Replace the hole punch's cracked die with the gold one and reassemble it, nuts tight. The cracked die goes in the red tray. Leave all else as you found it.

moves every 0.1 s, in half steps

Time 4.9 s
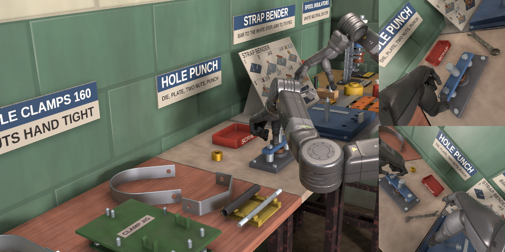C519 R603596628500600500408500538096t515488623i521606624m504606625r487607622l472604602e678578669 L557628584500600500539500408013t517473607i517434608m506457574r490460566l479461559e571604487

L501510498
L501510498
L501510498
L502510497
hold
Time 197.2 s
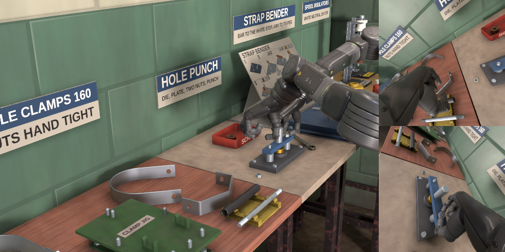C519 R575633608500600500405500469007t517530606i518561608m507543574r490540566l479539559e661566660 L544609541500600500592500461014t518474606i517433607m506456575r490460566l479461560e582566453

R506498499500562500500t501507498i501495497m500500497r500500497l501500497
R503498499500578500500m500500497l501500497
R503498499500592500500t501506498i501493497m500500497r500500497l501500497
R504498498502604501500t501507497i502492496m500500497r500500497
R504498498502612501500i502492495m500500497l500500498
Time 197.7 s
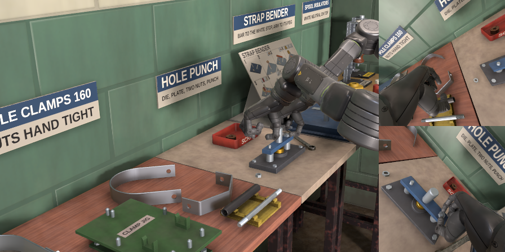C519 R576633609500600500411500546005t518532606i519561607m507543569r490540561l479539555e653560652 L544609541500600500592500461014t518474606i517433607m506456575r490460566l479461560e582566453

R504498498500618500500t501510496i502489495m500500497r500500497l500500498
R502498497501620498500m500500497l500501498e420486417
R502498497501622498500m500500497r500501497l500501498
R503498495501622498500
R503498495501616498500t501510495m500501498r500501498l500501498
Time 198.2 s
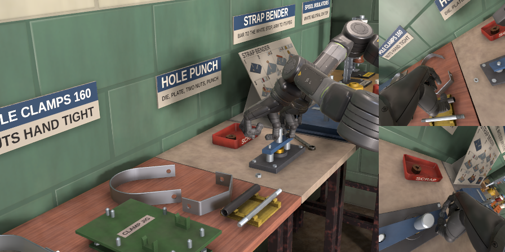C519 R576633608500600500494500600005t518532606i519560608m507543565r490541558l479540552e635558633 L544609540500600500592500461014t518474606i517433607m506456575r490460566l479461560e582566453

R502498497501578498500
hold
R501498498m500501499r500501499l500501499
hold
hold
